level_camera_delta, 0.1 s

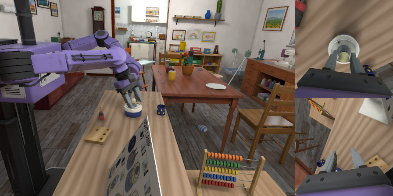R -40 324 756, 38 92 5, -70 33 -64, 46. L -69 453 1083, 0 100 0, 72 0 70, 41. Base. Camera 1328, 2 37 93, 100 -5 0

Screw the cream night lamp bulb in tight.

R500500500 L500501500500500500500
